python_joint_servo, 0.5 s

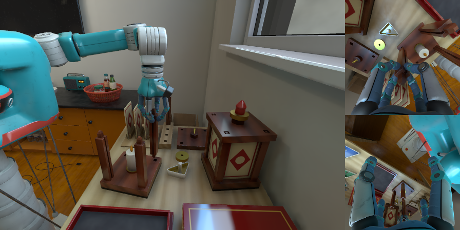R joints 109 40 -54 124 122 -98 18, 245 -66 343, 0 0 -100, -9 100 0, 126, tips 0 -73 123, 72 0 123, 0 72 123, -72 0 123. L joints 90 60 -76 99 -81 88 -25, 480 231 201, -1 1 -100, 13 -99 -1, 15, tips 0 14 122, 15 0 122, 0 -15 122, -14 0 122. Torso joints 378. Base. Camera 685 -179 427, -30 85 -43, 94 34 2
right.servo_j([1.900, 0.698, -0.945, 2.158, 2.123, -1.707, 0.310])
right.gripper.move(0.126)
right.move_thumb(0.000, -0.073, 0.123)
right.move_index(0.072, 0.000, 0.123)
right.move_middle(0.000, 0.072, 0.123)
right.move_ring(-0.072, 0.000, 0.123)
left.servo_j([1.568, 1.048, -1.333, 1.730, -1.408, 1.535, -0.437])
left.gripper.move(0.015)
left.move_thumb(0.000, 0.014, 0.122)
left.move_index(0.015, 0.000, 0.122)
left.move_middle(0.000, -0.015, 0.122)
left.move_ring(-0.014, 0.000, 0.122)
torso.move(0.378)
base.move(0.000, 0.000, 0.000)

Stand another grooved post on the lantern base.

left.servo_j([1.549, 1.045, -1.340, 1.741, -1.435, 1.510, -0.438])
left.gripper.move(0.000)
left.move_thumb(0.000, -0.008, 0.109)
left.move_index(-0.014, 0.000, 0.101)
left.move_middle(0.000, 0.016, 0.101)
left.move_ring(0.015, 0.000, 0.101)
